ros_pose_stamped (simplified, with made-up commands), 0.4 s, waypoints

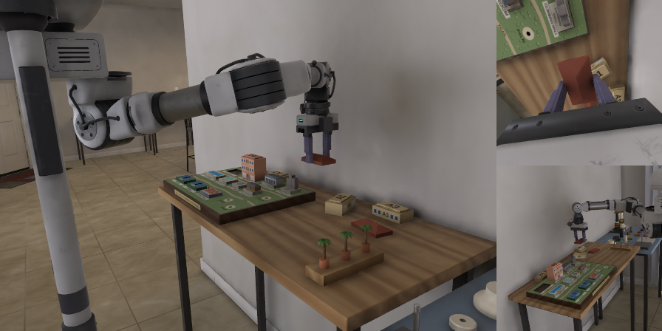R 768 -91 972, 0 -1 -100, 100 -3 0, 49. Base. Camera 97 -851 1178, 49 84 -21, 86 -51 -5
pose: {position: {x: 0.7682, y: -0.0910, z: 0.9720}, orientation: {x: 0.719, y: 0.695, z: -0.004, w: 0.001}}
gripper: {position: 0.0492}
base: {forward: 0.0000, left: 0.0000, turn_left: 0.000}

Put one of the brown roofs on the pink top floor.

pose: {position: {x: 0.7657, y: 0.0687, z: 0.9724}, orientation: {x: 0.713, y: 0.701, z: -0.003, w: -0.001}}
gripper: {position: 0.0400}
base: {forward: -0.0001, left: -0.0001, turn_left: 0.000}
